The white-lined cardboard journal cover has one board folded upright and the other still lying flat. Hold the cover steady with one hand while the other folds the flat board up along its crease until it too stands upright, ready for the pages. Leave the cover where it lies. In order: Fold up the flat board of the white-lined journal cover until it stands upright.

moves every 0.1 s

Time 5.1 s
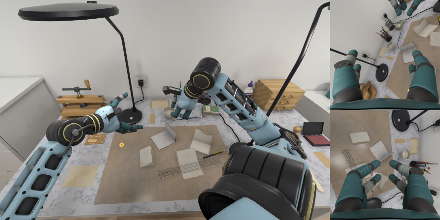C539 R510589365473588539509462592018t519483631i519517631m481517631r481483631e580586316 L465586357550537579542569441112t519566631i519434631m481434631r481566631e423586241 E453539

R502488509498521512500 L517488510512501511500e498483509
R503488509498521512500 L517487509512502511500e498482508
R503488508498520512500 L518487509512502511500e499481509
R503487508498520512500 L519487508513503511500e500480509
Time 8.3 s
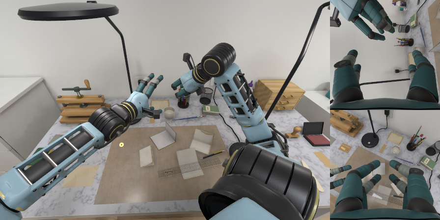C539 R513575377466577555585500552018t519483631i519517631m481517631r481483631e574590319 L489572365551515585496599485112t519566631i519434631m481434631r481566631e424563251 E453539

R500516498e501516500 L500516498e501514501
R500522498e500523500 L500522498e501522501
R500528499e500528498 L500528498e501527500
R500532499e500532496 L500532498e502530500
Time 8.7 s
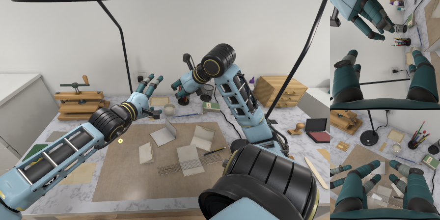C539 R513575377466577555585500552018t519483631i519517631m481517631r481483631e574589318 L489572365551515585496599485112t519566631i519434631m481434631r481566631e424562251 E453539

R500531499e500530497 L501531497e501529500
R500529498e500529498 L501528497e501527501
R500527498e500528499 L501527498e501526501
R500525498e500526500 L500525498e501525501
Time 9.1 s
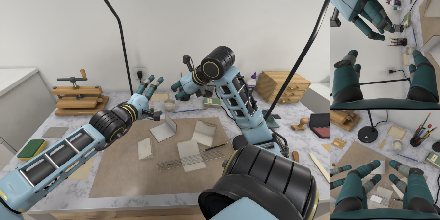C539 R513576377466577555585500552018t519483631i519517631m481517631r481483631e574590317 L489573365551515585496599485112t519566631i519434631m481434631r481566631e424563251 E453539

R500524498e500525501 L500524498e501524501
R500524499e500525501 L500524498e501525501
R500525499e500526500 L500526498e501525501
R500525499e500526500 L500525498e501525501
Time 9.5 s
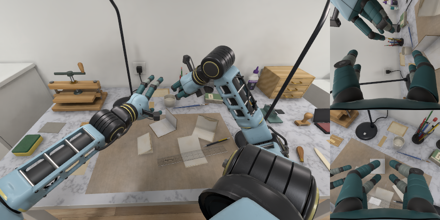C539 R513576377466577555585500552018t519483631i519517631m481517631r481483631e574590318 L489573365551515585496599485112t519566631i519434631m481434631r481566631e424563251 E453539

R501525498e500526500 L500525498e501525501
R501526498e500527500 L501526498e501526501
R500526498e500527500 L501526498e501526501
R500526499e500527500 L501526498e501526501
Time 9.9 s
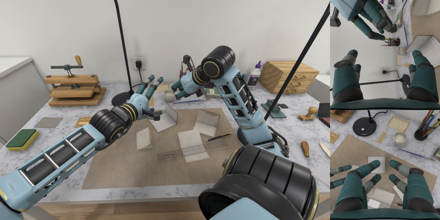C539 R514576377466577555585500552018t519483631i519517631m481517631r481483631e574590318 L489573365551515585496599485112t519566631i519434631m481434631r481566631e425563251 E453539

R500525499e500526501 L500525498e500525500
R500525499e500526501 L500525498e500525500
R500522498e500524503 L500522498e500524501
R500517498e500520504 L500517498e500520501
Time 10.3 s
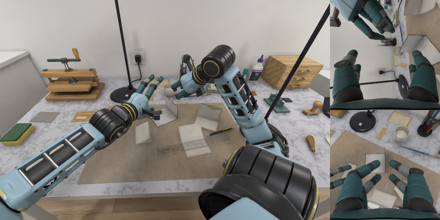C539 R514576377466577555585500552018t519483631i519517631m481517631r481483631e574589318 L489572365551515585496599485112t519566631i519434631m481434631r481566631e424563251 E453539

R500510498 L500510498e500513500
R500504499 Le501506501
hold
hold
hold
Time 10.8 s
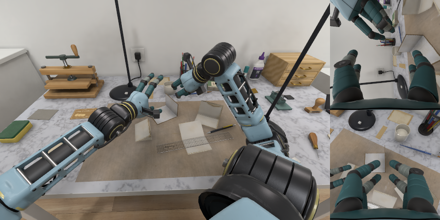C539 R514574377466577555585500552018t519483631i519517631m481517631r481483631e574590319 L489571365551515585496599485112t519566631i519434631m481434631r481566631e424563251 E453539

L500499498
R500500499e500500496 L500495498e501494501
Re500498493 L500490498e501489501
R500500498e500496489 L501485498e501483501
Re501494486 L501481498e501480501
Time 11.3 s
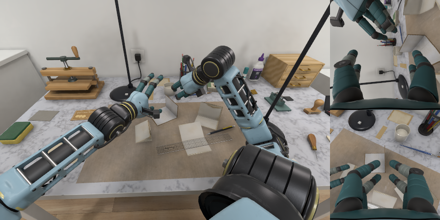C539 R514577377466577555585500552018t519483631i519517631m481517631r481483631e574592317 L489571365551515585496599485112t519566631i519434631m481434631r481566631e424563251 E453539

Re501492485 L501478498e501477501
Re501490484 L500476498e501476500
Re501489485 L500477498e501477500
R500499499e501490486 L500479498e501479500
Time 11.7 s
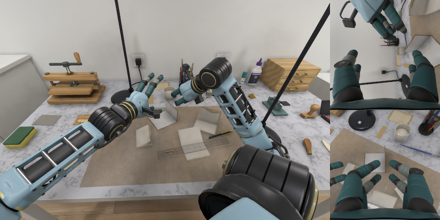C539 R513585377466577555585500552018t519483631i519517631m481517631r481483631e574596312 L489571365551515585496599485112t519566631i519434631m481434631r481566631e424563251 E453539

Re501492489 L500484498e501483501
R501498499 L500489498e501488501
Le501494501
hold
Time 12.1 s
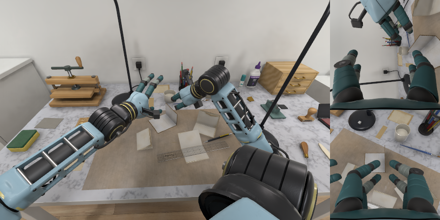C539 R514589377466577555585500552018t519483631i519517631m481517631r481483631e575598309 L489572365551515585496599485112t519566631i519434631m481434631r481566631e424563251 E453539

R500499498
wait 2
R500509499 L503512494500501500500
R501519500 L505526489500503500500e498509498
R501529500 L507542485500504500500e498517496
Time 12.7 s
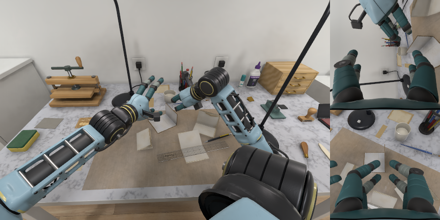C539 R514592377466577555585500552018t519483631i519517631m481517631r481483631e575599307 L489575364551515584496599485112t519566631i519434631m481434631r481566631e424565250 E453539

R501534501 L508552483499504500500
R497535505 L508556483499504500500
R494532510501500499500 L507555485
R492527513 L506549488500503501500
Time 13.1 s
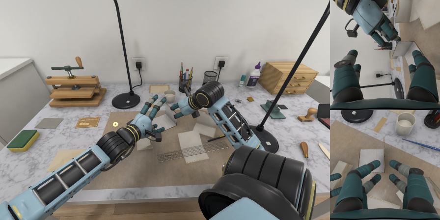C539 R513603379466577555585500552018t519483631i519517631m481517631r481483631e575603301 L492593359555516582495599484112t519566631i519434631m481434631r481566631e424574248 E453539

R492523513 L504540492
R493516510 L503528495
R495511507 L501519497
R497505503 L500510497
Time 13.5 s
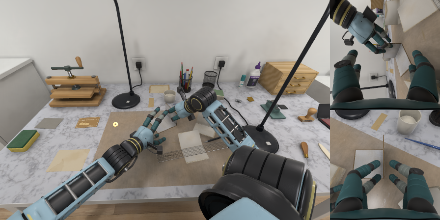C539 R511610383467577555585499552018t519483631i519517631m481517631r481483631e574604302 L493604358556516581494599485112t519566631i519434631m481434631r481566631e426578247 E453539

R498502501 L500505498499500500500
hold
Rt500505500i500495500m500495500r500505500
hold
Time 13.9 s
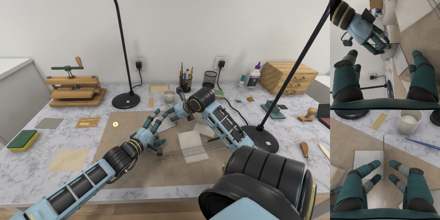C539 R510611383467577555585499552017t519484631i519516631m481516631r481484631e573604302 L493606358556517581494599484112t519566631i519434631m481434631r481566631e426579247 E453539

Rt500505500i500495500m500495500r500505500
Rt500505500i500495500m500495500r500505500
Rt500505500i500495500m500495500r500505500
Rt500505500i500495500m500495500r500505500
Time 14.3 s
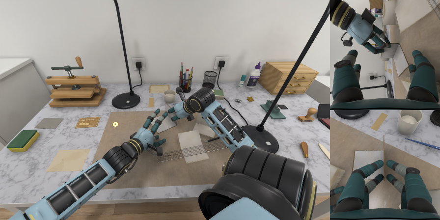C539 R510611383467577555585499552004t519490631i519510631m481510631r481490631e573604302 L493606358556517581494598484112t519566631i519434631m481434631r481566631e426578247 E453539

Rt500505500i500495500m500495500r500505500
Rt500503499i500495498m500495498r500505498
Rt500508496i500486493m500487493r500513493
Rt500513492i500478487m500479487r500521487
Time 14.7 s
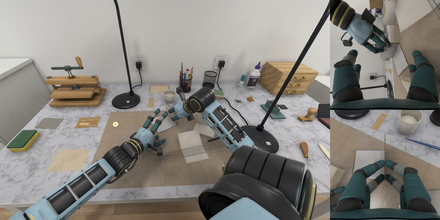C539 R510611383467577555585499552000t519493631i519507631m481507631r481493631e573604302 L493606358556517581494598484112t519566631i519434631m481434631r481566631e426578247 E453539

Rt500514492i500477487m500478487r500522487
Ri500478487
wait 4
L500499499
hold
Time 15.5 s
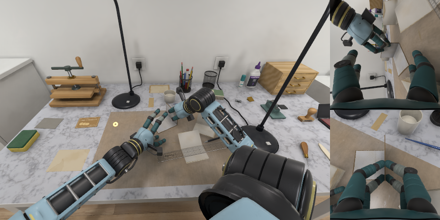C539 R510611383467577555585499552000t519494630i519506631m481506630r481494630e573604302 L493606358556517581494598484112t519566631i519434631m481434631r481566631e426578247 E453539

hold
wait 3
R502497495498500499500 L500499499501500500500
R503494491495500497500 L499500499502500499500
R504492487492500496500 Le502502500
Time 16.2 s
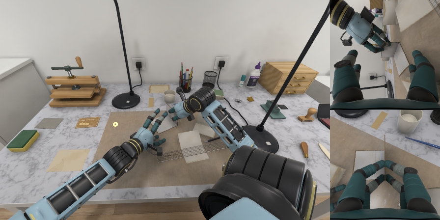C539 R511610382468578554585499552000t519494630i519506631m481506630r481494630e573603302 L493606358556516581495599484112t519566631i519434631m481434631r481566631e427578247 E453539

R505490484490500495500 L499501498503499498500e502504499
R505491484490500494500 L499502498
R504491485491500494500 L499502500503499499500
R503493489494500496500 L497501505502498499500
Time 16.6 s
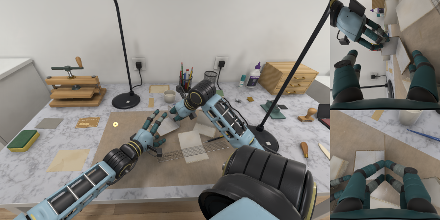C539 R512608377473585545585500552000t519494630i519506630m481506630r481494630e574600307 L493606358556513582496599487112t519566631i519434631m481434631r481566631e427580247 E453539

R502496492 L496499511501497499500
R502500493501500501500 L496498514500496498500
R503504492505500503500e505507481 L496496514499496495500
R501507489509500505500e506513468 L492493509498495490500
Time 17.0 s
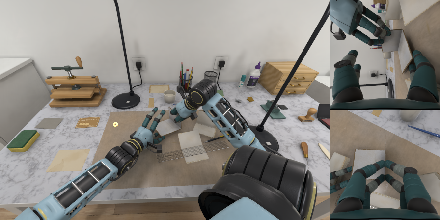C539 R513608375473586544585500552000t519494630i519506631m481506630r481494630e574601305 L491606362553511584500599488112t519566631i519434631m481434631r481566631e431578249 E453539

R499509487512500507500e505515461 L487490504497494486500
R493508485510500506500 L482485501496492482500
R488505484508500505500 L479481499496492480500
R483502485 L476478499496491479500
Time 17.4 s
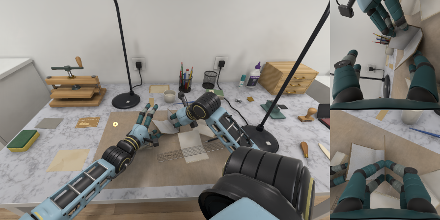C539 R511610371468578554585500552000t519494630i519506631m481506630r481494630e576605294 L486602364548505587519597484112t519566631i519434631m481434631r481566631e429582247 E453539

R480501485 L475477499496491479500
R480500486 L475477502496491479500
R481499487 L476479506496491479500
R484499489 L484486510496493479500
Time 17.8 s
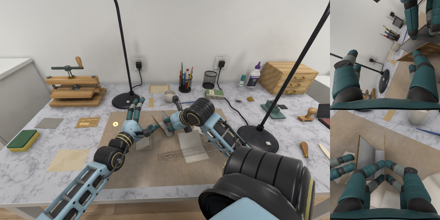C539 R505610367467577555586500552000t519494630i519506631m481506630r481494630e574606294 L478594365540500592543588482112t519566631i519434631m481434631r481566631e431591242 E453539

R487499491 L493495513496495480500
R492500494 L502502512497497482500
R496500496 L507507510497498485500
L506509507498499490500
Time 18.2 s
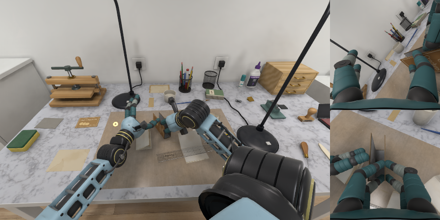C539 R501611365467577555585500552000t519494630i519506630m481506630r481494630e573607295 L477594369535495593562576480112t519566631i519434631m481434631r481566631e433587246 E453539

L504509504499499494500
L502506501
hold
hold
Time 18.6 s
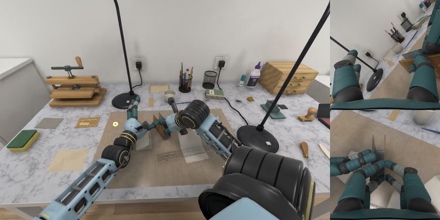C539 R501611365467577555585500552000t519494630i519506631m481506630r481494630e573607295 L478596371534494594566572480112t519566631i519434631m481434631r481566631e435585248 E453539

hold
hold
L498495497
R501499500 L495491495500501500500
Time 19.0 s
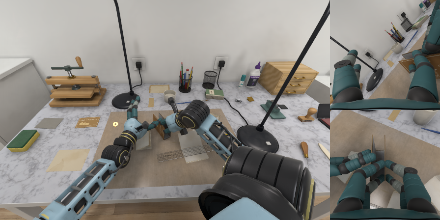C539 R501611365467577555585500552000t519494630i519506631m481506630r481494630e573607295 L478596371534494594566572480112t519566631i519434631m481434631r481566631e435585247 E453539

R504498506 L493486489500502501500
R507497514 L492483482500504502500
R512496525500499500500e502494511 L490482474500507503500
R515497532 L488482468500509504500
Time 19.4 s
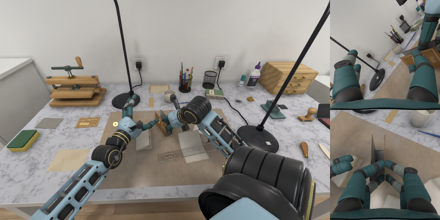C539 R504610370466577554585500553000t519494630i519506630m481506630r481494630e573606297 L475591365539496592563574476112t519566631i519434631m481434631r481566631e429588243 E453539

R516498535 L487483465500509505500
R516499532 L488484466500509505500e457481482
R513499526501500500500 L491486471500508504500e462475487
R510500519 L494489477500507503500e469472492
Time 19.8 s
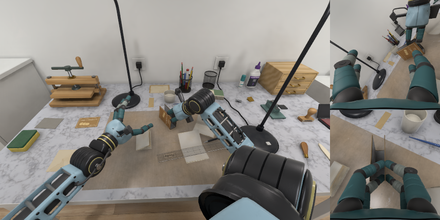C539 R509610381466577554585500553000t519494630i519506630m481506630r481494630e573604301 L471587355547499588557577471112t519566631i519434631m481434631r481566631e415585237 E453539

R506500511 L497493485e480478496
L499496491e490486499
Le496492501
hold
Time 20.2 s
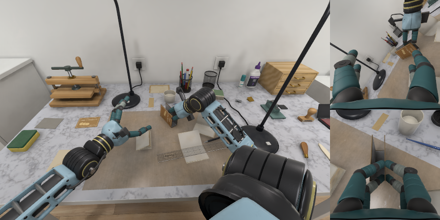C539 R510611383466577555585500553000t519494630i519506630m481506630r481494630e573604302 L470586353550499587555577469112t519566631i519434631m481434631r481566631e411580236 E453539

hold
hold
Rt500506497i500488494m500489495r500511495
Rt500501500i500501500m500499500r500501500
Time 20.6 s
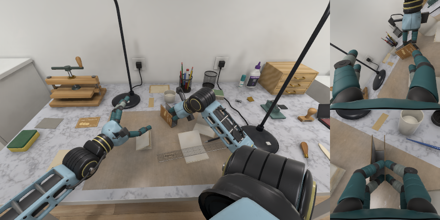C539 R510611383466577555585500553000t519493630i519506631m481507631r481494631e573604302 L470586353550499587555577469112t519566631i519434631m481434631r481566631e410580236 E453539

Rt500498500i500502500m500502500r500498500
Rt500496500i500504500m500504500r500496500
hold
hold
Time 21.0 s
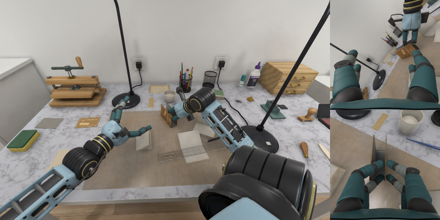C539 R510610383466577555585500553004t519490630i519510631m481510631r481490631e573604302 L470586353550499587555577469112t519566631i519434631m481434631r481566631e410580236 E453539

Ri500502500m500502500r500498500
Rt500499500i500502500m500502500r500498500
R501497498t500498500r500498500
R502494496t500498501
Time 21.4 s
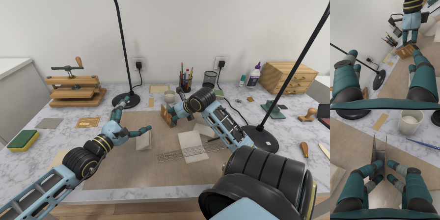C539 R510610383466577555585500553008t519488630i519512631m481512631r481488631e573604302 L470586353550499587555577469112t519566631i519434631m481434631r481566631e410580236 E453539

R505486491m500501500
R508476484i500501500
R512465478t500495500i500505500m500505500r500495500
R515456474
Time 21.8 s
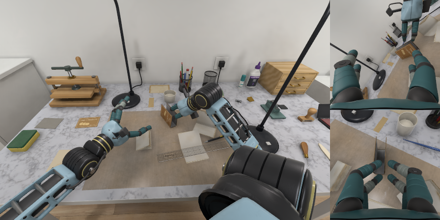C539 R513602378466576555585500553014t519485631i519515631m481515631r481486631e574604301 L470586353550499586555577469112t519566631i519434631m481434631r481566631e410580236 E453539

R516453473
R515453474t500499500e504490512
R513460478e505489513
R510470483e507488511
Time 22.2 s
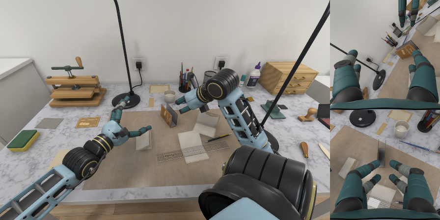C539 R518587370466576555585500553018t519483631i519517631m481517631r481483631e575601304 L470586353550499587555577469112t519566631i519434631m481434631r481566631e410579236 E453539

R506480488e506490508
hold
hold
hold
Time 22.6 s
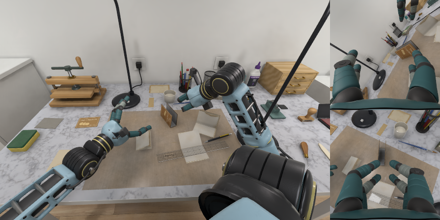C539 R519584368466577555585500553018t519483631i519517631m481517631r481483631e577599306 L470586353550499587555577469112t519566631i519434631m481434631r481566631e410580236 E453539

hold
hold
hold
hold
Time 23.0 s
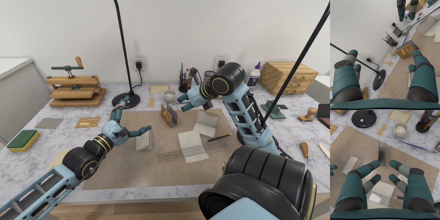C539 R519584368466577555585500553018t519483631i519517631m481517631r481483631e577599306 L470586353550499587555577469112t519566631i519434631m481434631r481566631e410580236 E453539

hold
hold
hold
hold
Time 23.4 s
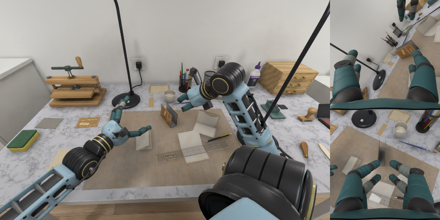C539 R519584368466577555585500553018t519483631i519517631m481517631r481483631e577599306 L470586353550499587555577469112t519566631i519434631m481434631r481566631e410580236 E453539

done
